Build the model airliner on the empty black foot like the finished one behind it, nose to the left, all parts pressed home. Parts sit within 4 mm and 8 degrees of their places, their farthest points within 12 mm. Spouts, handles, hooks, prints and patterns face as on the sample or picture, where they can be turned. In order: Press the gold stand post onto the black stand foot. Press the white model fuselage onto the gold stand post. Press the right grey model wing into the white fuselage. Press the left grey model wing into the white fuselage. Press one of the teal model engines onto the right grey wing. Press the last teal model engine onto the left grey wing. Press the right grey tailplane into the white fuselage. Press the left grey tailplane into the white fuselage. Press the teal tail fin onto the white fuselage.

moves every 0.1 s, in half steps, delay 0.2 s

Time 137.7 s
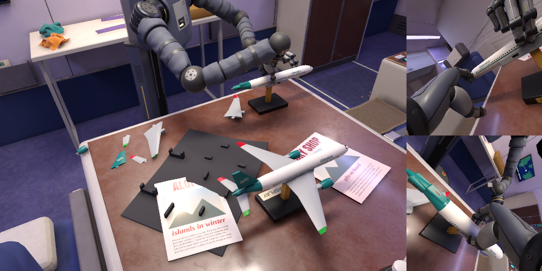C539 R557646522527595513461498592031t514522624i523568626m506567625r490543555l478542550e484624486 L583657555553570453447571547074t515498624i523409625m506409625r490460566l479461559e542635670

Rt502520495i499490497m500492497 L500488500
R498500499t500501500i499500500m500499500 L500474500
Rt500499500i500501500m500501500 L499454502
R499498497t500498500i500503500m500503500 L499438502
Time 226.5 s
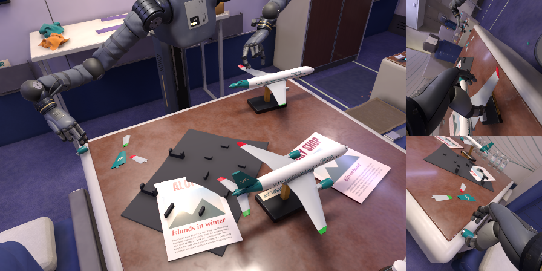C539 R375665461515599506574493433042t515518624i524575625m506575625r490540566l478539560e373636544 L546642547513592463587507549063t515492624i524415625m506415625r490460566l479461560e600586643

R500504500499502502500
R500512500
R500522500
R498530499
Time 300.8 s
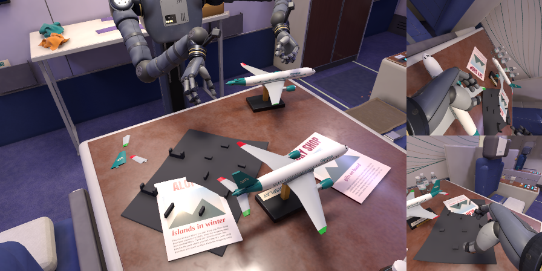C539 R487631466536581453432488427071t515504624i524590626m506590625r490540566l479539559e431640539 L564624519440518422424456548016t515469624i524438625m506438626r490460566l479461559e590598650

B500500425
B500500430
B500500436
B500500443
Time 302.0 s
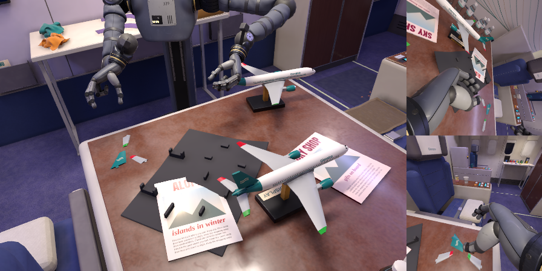C539 R409631466512581442407488465071t515504624i524590626m506590625r490540566l479539559e389640559 L501624480412518456453456576016t515469624i524438625m506438626r490460566l479461559e580598583

hold
hold
hold
Rt500497500i498504500m499490497
Rt500492500i495509500m498473486
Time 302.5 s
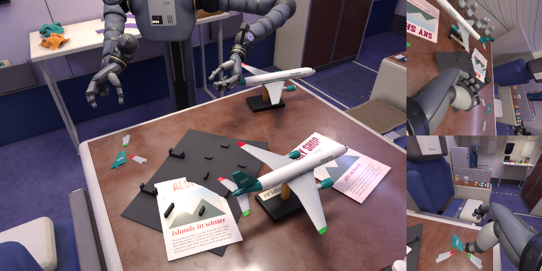C539 R410631466512581442407488465071t515504624i524590626m506590625r490540566l479539559e389640559 L501624480412518456452456576016t515469624i524438625m506438626r490460566l479461559e580598583

Rt501487499i494513499m499458465
Rt501487499i494511498m501468459
Rm501483469
hold
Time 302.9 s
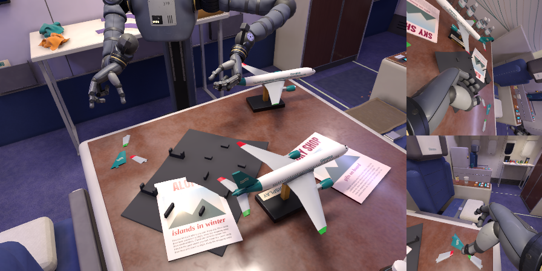C539 R410631466512581442407488465068t515494624i518602625m505552600r490540566l479539559e389640559 L502624481412518456452456576016t515469624i524438625m506438626r490460566l479461559e580598583

Rt500499500m500498493
Rm500500495
R499504502t500511501i500494501
R501516503503502499500t500513501i500489501
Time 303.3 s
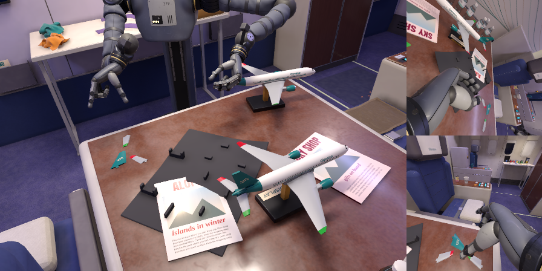C539 R410631466512581442407488465072t515488623i515605624m506543577r490540566l479539559e389640559 L502624481412518456452456576016t515469624i524438625m506438626r490460566l479461559e580598583

R504532506507506499500t500514501i500488501e503506504
R506552510509510500500i500487493e494504504
R506570514512512499500i500487487e496508507
R505584516514516498500t500500497i501488483e505510509
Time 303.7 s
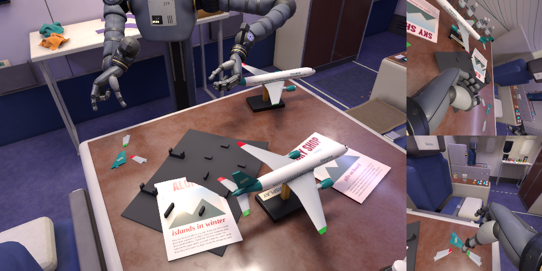C539 R410635467511582444406490467051t515502627i516593625m506544574r490540566l479539559e389641559 L502624481412518456452456576016t515469624i524438625m506438626r490460566l479461559e580598583

R509590518517516497500t500505493i501490489e506508505
R509590518516516499500t500511485i500495495e505504503
R507588517516516499500t500511484i500497499e504502502
R508580515514514498500t500510488i500497500e504498497
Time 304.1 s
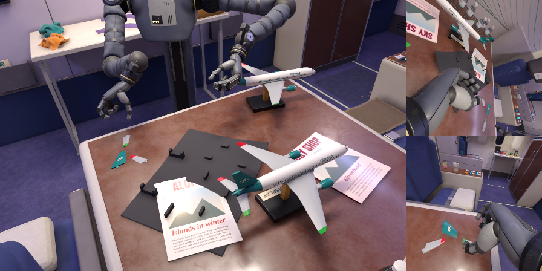C539 R412654471506588453403494477037t516507621i516576608m506544574r490540566l479539559e389642561 L502624481412518456452456576016t515469624i524438625m506438626r490460566l479461559e580598583

R506568514513512497500t499500500i500498500e503494495
R504548511510508498500t500500502i501495499m500500498r500500499l500500499e504494496
R502528505507506499500t501503499i500499500m501500500r500500501l500500501e502494496
R501512503t501504496i500498499m500500499r500501500l501500500
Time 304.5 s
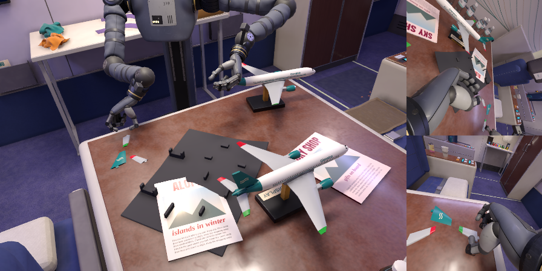C539 R413670474502592461401496486027t515517609i516573608m506544574r490540566l479539559e390642561 L502624480412518456452456576016t515469624i524438625m506438626r490460566l479461559e580598583

Rt500506496i500497499m500500497r500500497l500500498
Rt500500499i500501500m500500501r500500501l500500501
Rt500501500i500499500m500500501r500499500l499500500
Ri500503501m500500502r500500502l500500501
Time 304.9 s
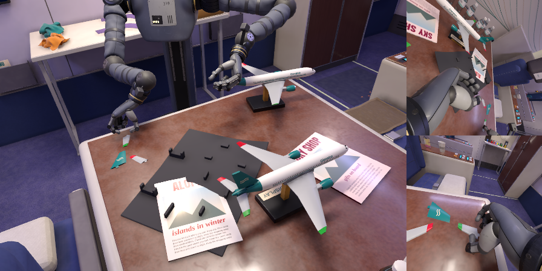C539 R413673475501593463401497488020t516522606i517569607m506544572r490540564l479539558e390642560 L502624480412518456452456576016t515469624i524438625m506438626r490460566l479461559e580598583

hold
R500502500
R500506500
R500514500
R500520500
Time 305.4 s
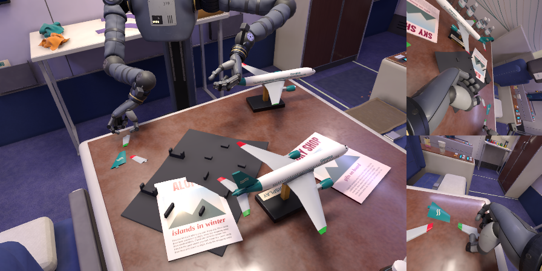C539 R413673475501593463401497488021t516522606i517572608m506544574r490540566l478539559e391642560 L502624481412518456452456576016t515469624i524438625m506438626r490460566l479461559e580598583

R500524500
R500524500
R499520502
R500516500
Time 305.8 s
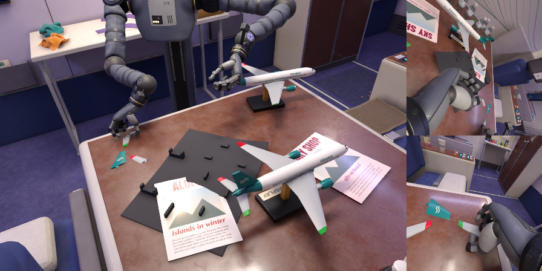C539 R413677475501593463401497488021t516522606i517572608m506544574r490540566l478539559e391643561 L502624480412518456452456576016t515469624i524438625m506438626r490460566l479461559e580598583

R500512500
R500508500e493496496
R498508499e491496496
Re495496497
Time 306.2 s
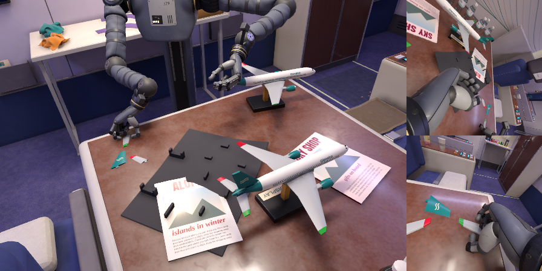C539 R413680475502593463401497488020t517523606i517572608m506544574r490540566l478539559e392643562 L502624481412518456452456576016t515469624i524438625m506438626r490460566l479461559e580598583

R497508501
Rt500499502
Rt501501502i500498500
Rt500504501i500495500
hold
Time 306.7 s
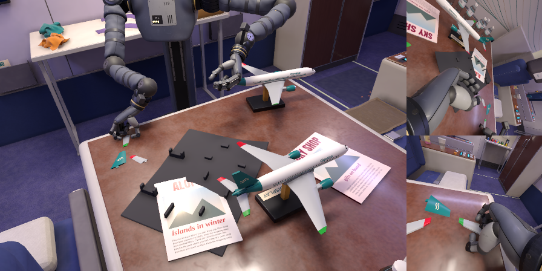C539 R413680475502593462401497488021t517523605i517572608m506544574r490540566l478539559e390643561 L502624481412518456452456576016t515469624i524438625m506438626r490460566l479461559e580598583

Ri500495500
Ri501495500
Rt500502501i501495500
Rt500503501i501495500
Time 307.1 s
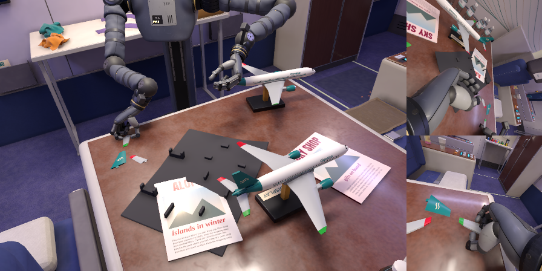C539 R414680475502593462401497488015t517525606i517567608m506544574r490540566l478539559e390643561 L502624481412518456452456576016t515469624i524438625m506438626r490460566l479461559e580598583

Rt500503501i500495500
Rt499501501i499500500
Rt499501499i500498498m500500499r500500499
Rt499503499i501496497m500500497r500500497l501500497
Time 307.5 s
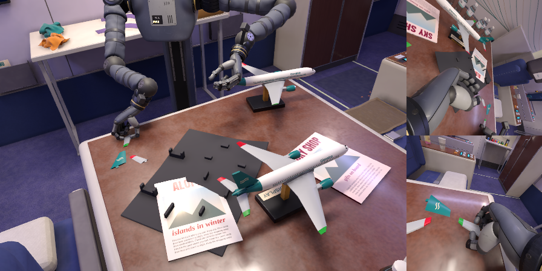C539 R414680475502593462401497488011t518527606i518563608m506544574r490540566l478539559e390643561 L502624481412518456452456576016t515469624i524438625m506438626r490460566l479461559e580598583

hold
Ri501494498m500500497r500500497
Ri501494498m500500497r500500497l500500498
Rm500500497r500500497l500500498
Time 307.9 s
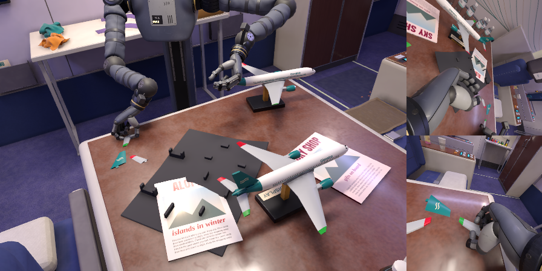C539 R414680475502593463401497488010t518528606i518564608m506544571r490540564l479539557e390643561 L502624481412518456452456576016t515469624i524438625m506438626r490460566l479461559e580598583

Rm500500497r500500497l500501498
hold
Rm500500497r500501498l500501498
R496506500
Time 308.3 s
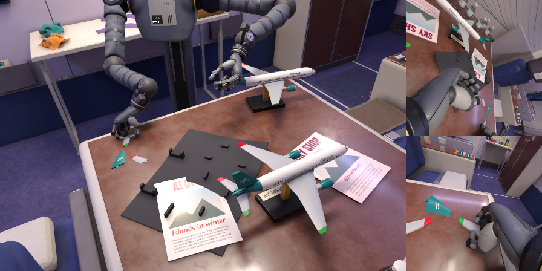C539 R414680475502593462401497488010t519529606i518564608m506544567r490540560l479540554e390643561 L502624481412518456452456576016t515469624i524438625m506438626r490460566l479461559e580598583

R496502500
R496498500m500501499r499501499l500501499
R498492499
R498482499t499501499i501495498r499501499
R500474500t499500499i501496498m500500502r500501501l501499501
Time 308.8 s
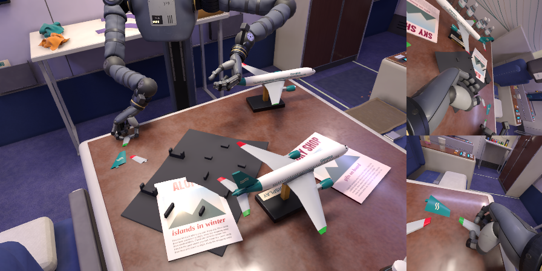C539 R413680475502593463401497488010t518529607i518563608m506544565r490541558l478541553e390643561 L502624481412518456452456576016t515469624i524438625m506438626r490460566l479461559e580598583

R500470500r500500502l501499502
R500468500m500499503
R500474500t499501499
R500482500
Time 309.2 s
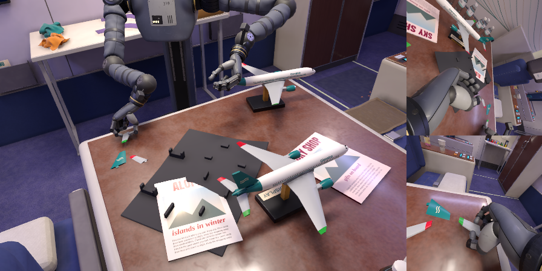C539 R413675475501593463401497488011t518528606i518563608m506545566r490542559l479541553e390641560 L502624481412518456452456576016t515469624i524438625m506438626r490460566l479461559e580598583

R500490500
hold
hold
R502494496496496500500 L487500494501500503500
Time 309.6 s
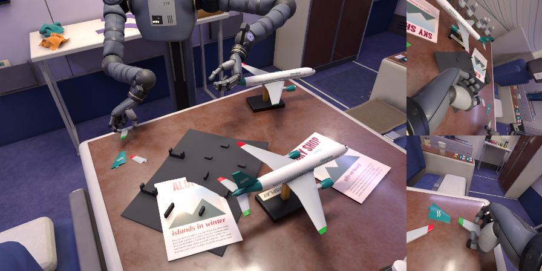C539 R413671475501593463401497488011t517528606i518563608m506544568r490541560l479540554e390640559 L502624481412518456452456576016t515469624i524438625m506438626r490460566l479461559e580598583

R507484490492494498500 L472500484503498504500
R513472482484488496500 L450498471504496506500
R518462473478484496500 L431498459505494512500
R522456469474482494500 L412498452506494514500
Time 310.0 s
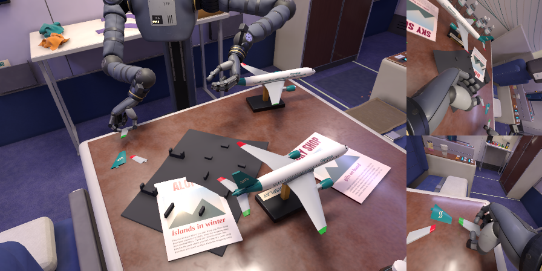C539 R414670474503592460401497486011t517528606i518563608m506544568r490541560l479540554e389640559 L499624479412517456453455576016t515469624i524438625m506438626r490460566l479461559e579599581

R524450465472480493500 L406498447506492514500e433558420
R525448463470478492500 L404496446506492514500e419572424
R525446463470478492500 L404496446508492515500e406584433
R525446463470478494500 L404498446508492515500e393586440
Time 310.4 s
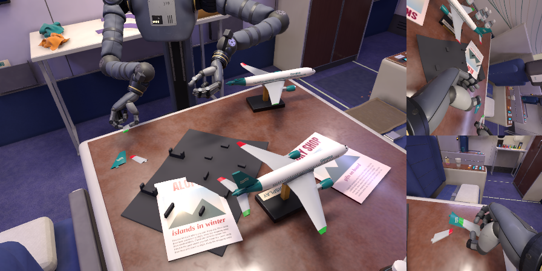C539 R419660467513583446404497473011t517528606i518563608m506544568r490541560l479540554e386640559 L482624469413511452454448572016t515469624i524438625m506438626r490460566l479461559e569609565

R525448463470478494500e479492496 L406498447506492514500e384576449
R525450463469478491500e481490497 L412498452505492512500e393550456
R525448463469480491500e484490496 L421496456504494511500e402532463
R522448464470480492500 L437496464503496508500e419524473
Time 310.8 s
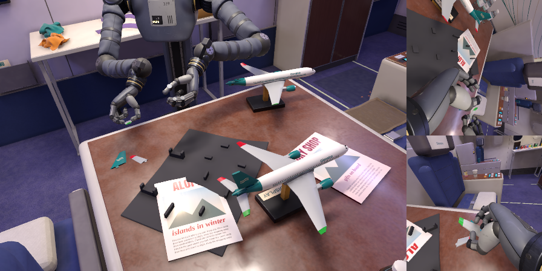C539 R425648458527568432409495459011t517528606i518563608m506544568r490541560l479540554e383639558 L462623457414504448457439566016t515469624i524438625m506438626r490460566l479461559e547626552

R525448463472478493500 L455498473e440514481
R524452465472480493500t500502499i500496498 L473498482
R520458470474482494500m500500499 L485500490
R515468478480486495500t500503499i500495498r500500499l500500499 L493500496
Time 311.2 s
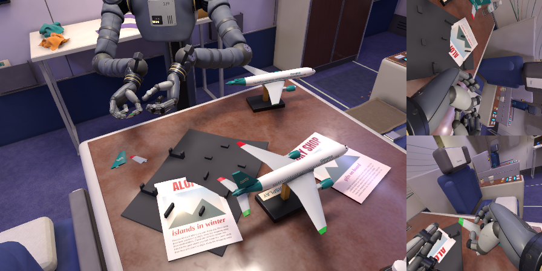C539 R431636450542551425416490447011t517528606i518563608m506544568r490541560l479540554e380636557 L448622448416501446459435563016t515469624i524438625m506438626r490460566l479461559e529631545

R510480485487492498500i501495498m500501498
R505492494494496499500r500501498
Rt500501499i501496499r500501500
Rm500499501r500500501l500500501
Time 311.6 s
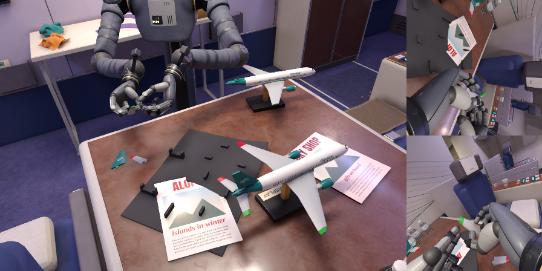C539 R435629444551538423421484440010t518528607i518563608m506544567r490541559l478540553e380635556 L446622447416501446458435563016t515469624i524438625m506438626r490460566l479461559e527631544

hold
R500500500i500496498m500499502
hold
L498500499
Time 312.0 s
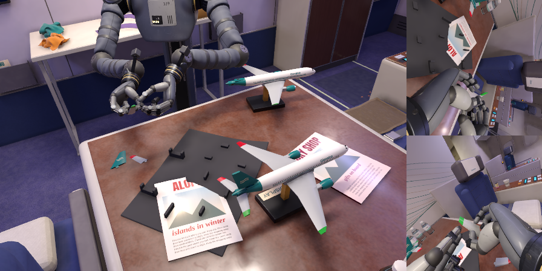C539 R435629444552537423422484440010t518528607i518563609m506544567r490542559l478540554e380635556 L446622447416501446458435563016t515469624i524438625m506438626r490460566l479461559e527631544

L495498497498500495500
L489496495497500492500
L484496492498500495500
L478498489499500497500
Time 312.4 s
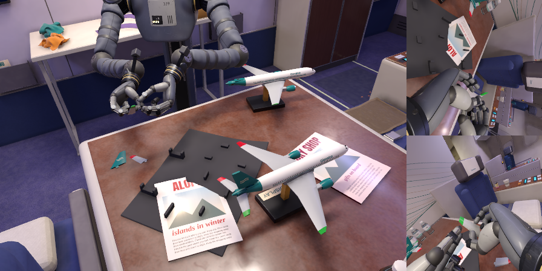C539 R435629444552537423422484440010t518528607i518563609m506543568r490542560l478540554e380635556 L445622447416502446457436564016t515469624i524438625m506438626r490460566l479461559e526631544

L479498488
L483500489
L486500493
L491500496
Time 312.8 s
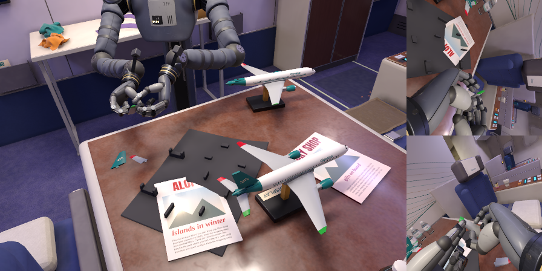C539 R435629444552537423422484440010t518528607i518563609m506543568r490542560l478540554e380635556 L441622444416504446456437564016t515469624i524438625m506438626r490460566l479461559e522629542

hold
hold
hold
Lt500496500i500505500m500506500
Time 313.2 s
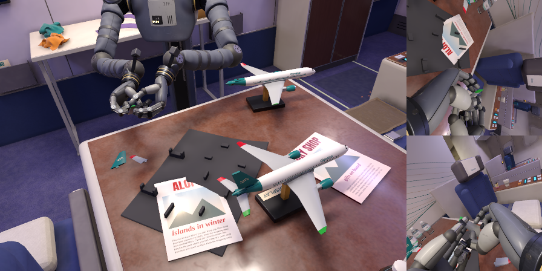C539 R435629444552537423422484440010t518528607i518563609m506543568r490542560l478540554e380635556 L439622443416504446456437564016t515469624i524438625m506438626r490460566l479461559e520629541

hold
Lt500496500i500506499m500506499
Lt500496500i500506499m500506499
Lt500496500i500505500m500505500
Lt500496500m500505500
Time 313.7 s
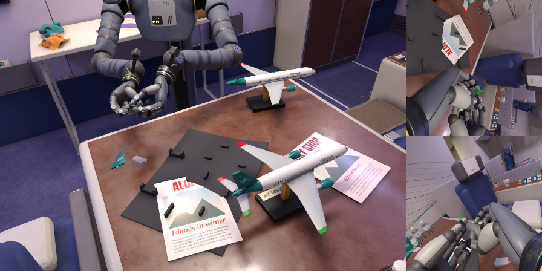C539 R435629444552537423422484440010t518528607i518563609m506543568r490542560l478540554e380635556 L439622443416504446456437564006t515465624i524444625m506444625r490460566l479461559e520629541

Lt500499499m500501499
Lt501492497i499502498m500504497l500499499
Lt501485494i498505497m499507495r500500497l500500498
Lt502480493i498507497m499510495l501500497
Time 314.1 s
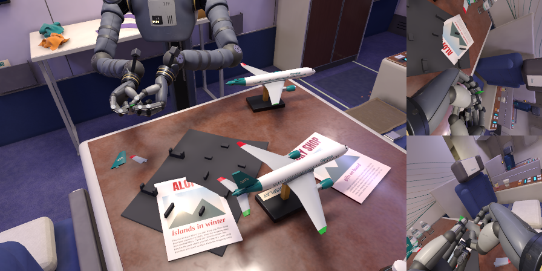C539 R435629444552537423422484440010t518528607i518563609m506543568r490542560l478540554e380635556 L439622443416504446456437564002t515463624i524447625m506446626r490460566l479461559e520629541

Lt502482493l501500497
Lr499500497
Li499508497l500500498
Lr500500497l500500498
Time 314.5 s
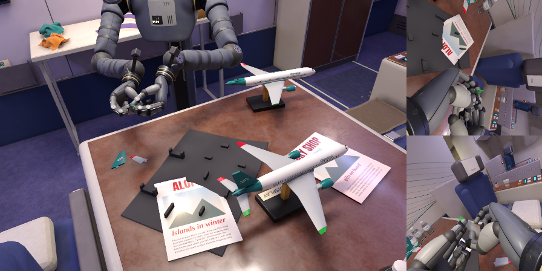C539 R435629444552537423422484440010t518528607i518563609m506543568r490542560l478540554e380635556 L439622443416504446456437564000t515461624i523447625m506447625r491460563l479461556e520629541

Lr500499497l500499498
hold
Lr500499497l500499498
Rt499501499i500498499
Rt501500500i500499500
Rt500498500i500502500 Lr500499499l500499499
Rt500497501i500503500
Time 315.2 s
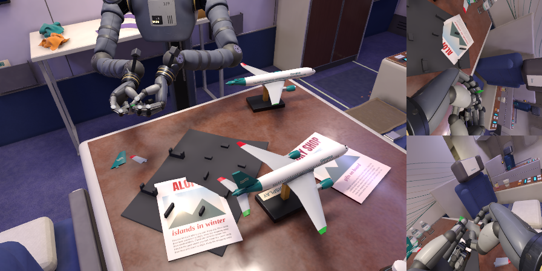C539 R435629444551537423422484440010t518528607i518563608m506543568r490542560l478540554e380635556 L439622443416504446456437564000t515461624i524448625m506447625r490459557l479460552e520629541

Rt499495500i499505500
Rt499495500i499507500m500500502r500500502l500500501
Rt499498499i499505499m500500504r500498503l501499503
Rm500500505r500498503l501498503
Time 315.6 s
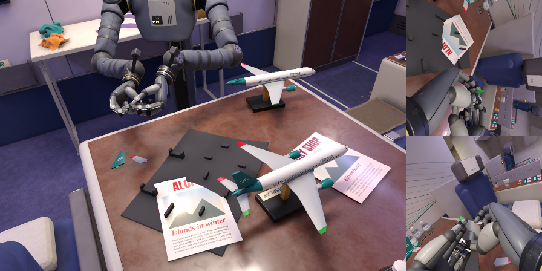C539 R435629444552537423422484440015t518525608i517566609m506544568r490542560l478540554e380635556 L439622443416504446456437564000t516461624i524447625m506447625r490458556l478459551e520629541

Rr500499503l501499503
R497498501t500501500m500500502
R496496504m500500501r500500502l500500502
R493494510m500500501r500500502
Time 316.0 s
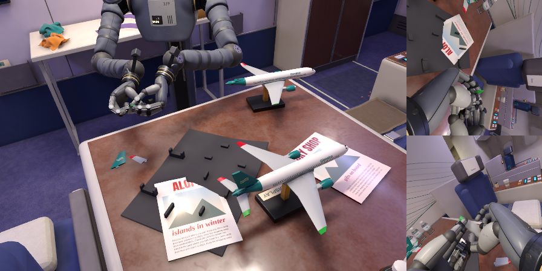C539 R435629444552537423422484440020t517523607i517571608m506543573r490540563l479539557e380635556 L439622443416504446456437564000t516461624i524447625m506447625r490458556l478459551e520629541

R489492517
R483488525
R480486530
R480484530
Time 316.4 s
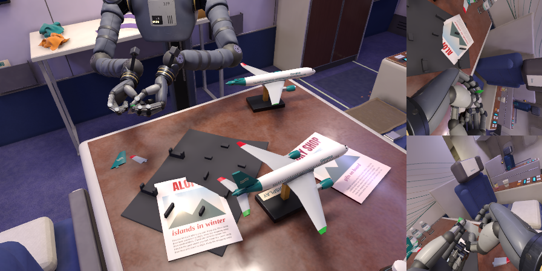C539 R434628446551537423422484440019t517523607i517571608m506543574r490540566l479539559e378636557 L439622443416504446456437564000t516461624i524447625m506447625r490458556l478459551e520629541

R482488527e472502511
R486490520
R494494513
Lt501484493r499499499
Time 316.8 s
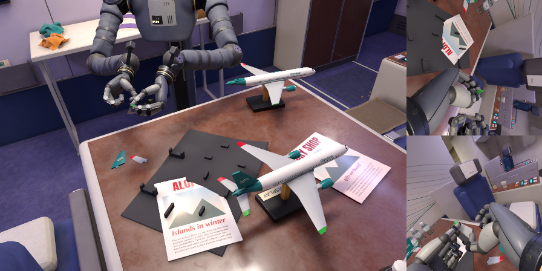C539 R430625452551537423422484440019t517523607i517571608m506543574r490540566l479539559e372637560 L439622443416504446456437564000t516461624i524447625m506447625r490458556l478459551e520629541

hold
hold
R510502507498498504500t500505500i500495500 L511502505503502499500
R521506517496494507500 L526506515506506501500
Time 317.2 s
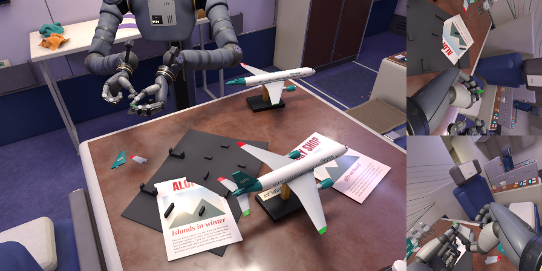C539 R429624454551537423422484440019t517523607i517571608m506543574r490540566l479539559e371638560 L439622443416504446456437564000t515461623i524447625m506447625r490457556l478459551e520629541

R539512530491486513500i500495500 L547512526514510503500
R556514541488482519500i500495500 L565518536521514504500e575490519
R565518550487478522500t500501500i500495500 L576520544523516503500e588484526
R571520555485476526500t501502500i501495500 L584524551526518502500
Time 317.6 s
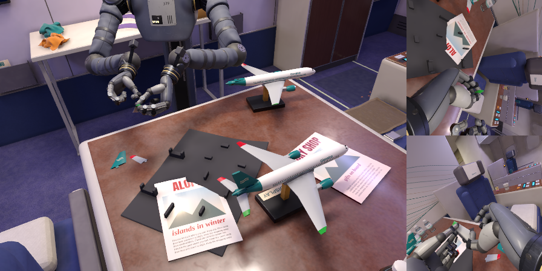C539 R433625457553537424426478437012t517528607i517566608m506543574r490540566l479539559e370639562 L444624446414506449459434562000t515461623i524447625m506447625r490457556l478459551e526629543

R572524558485474526500t501503500i501495500e495510511 L586524552528520503500
R574520557483474525500t500504500i501495500e496506507 L586524552530522503500
R573520556483474525500i500496500e500504504 L587526550530520503500
R574522557485474526500t500503500e505504503 L587526550527520504500
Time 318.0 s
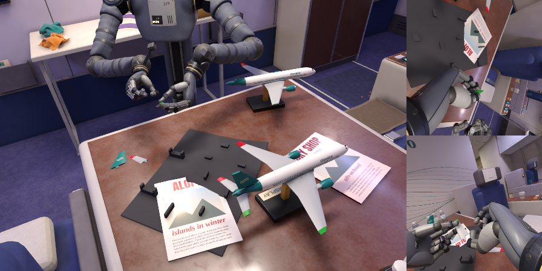C539 R448630469559540430443459429007t518530607i518560608m506543574r490540566l479539559e370642564 L461629457408512462467422553000t515461623i524447625m506447625r490457556l478459551e544626550

R574522557485476526500t500503500e509504500 L586526552527520504500
R574520557485476526500t500504500e511502496 L587526550528520503500
R573520556485474526500e512498495 L587526550530520503500
R573520556485474526500t500500499i500497499e513496491 L585526549530520503500
